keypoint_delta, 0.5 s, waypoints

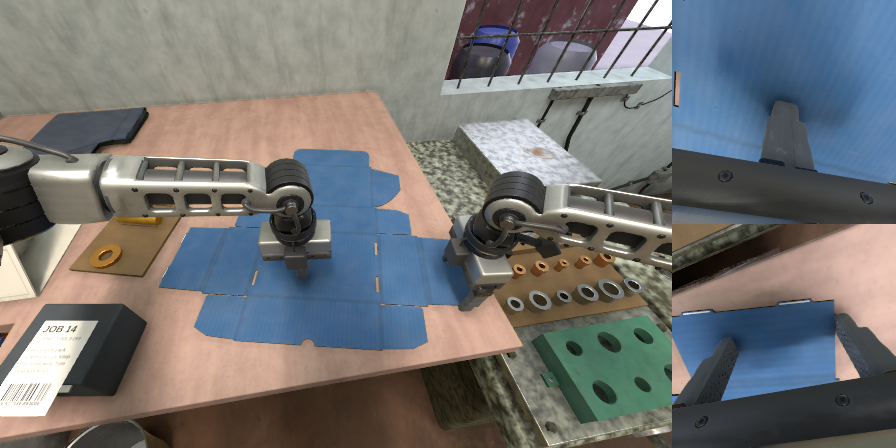R 224 454 263, 0 100 5, 4 4 -100, 90. L -64 454 280, 0 100 0, 100 0 4, 0. Base. Head 0 49. Camera 470, 0 75 66, 100 0 0

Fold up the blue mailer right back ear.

R506496526499500498499501507 L497493501532501502467501499 B500500500
